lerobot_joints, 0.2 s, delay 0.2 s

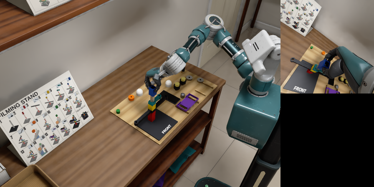R joints 112 26 -99 114 71 -90 102, 506 10 250, 0 1 -100, 97 -24 0, 24, tips 15 27 124, 24 65 126, 6 66 125, -10 43 56, -22 42 50. Torso joints 666. Base. Camera 53 933 1179, 36 -63 -69, -87 -50 1
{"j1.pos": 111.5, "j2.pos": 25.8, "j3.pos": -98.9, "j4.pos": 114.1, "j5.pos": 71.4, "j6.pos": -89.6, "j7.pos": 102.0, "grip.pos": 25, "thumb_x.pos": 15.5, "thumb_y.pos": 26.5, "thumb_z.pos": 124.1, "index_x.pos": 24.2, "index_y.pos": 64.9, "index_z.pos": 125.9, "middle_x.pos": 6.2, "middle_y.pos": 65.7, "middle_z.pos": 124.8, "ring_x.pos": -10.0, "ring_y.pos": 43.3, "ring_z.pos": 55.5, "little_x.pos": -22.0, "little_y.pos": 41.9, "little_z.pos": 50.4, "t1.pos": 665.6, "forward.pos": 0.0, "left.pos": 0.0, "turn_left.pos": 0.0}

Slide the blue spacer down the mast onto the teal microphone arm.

{"j1.pos": 111.2, "j2.pos": 25.8, "j3.pos": -99.1, "j4.pos": 114.1, "j5.pos": 71.0, "j6.pos": -89.5, "j7.pos": 102.1, "grip.pos": 9, "thumb_x.pos": 18.7, "thumb_y.pos": 48.4, "thumb_z.pos": 117.4, "index_x.pos": 22.2, "index_y.pos": 52.0, "index_z.pos": 121.9, "middle_x.pos": 5.4, "middle_y.pos": 56.4, "middle_z.pos": 121.7, "ring_x.pos": -10.2, "ring_y.pos": 43.6, "ring_z.pos": 55.4, "little_x.pos": -21.3, "little_y.pos": 41.1, "little_z.pos": 50.8, "t1.pos": 665.5, "forward.pos": 0.0, "left.pos": 0.1, "turn_left.pos": 0.0}
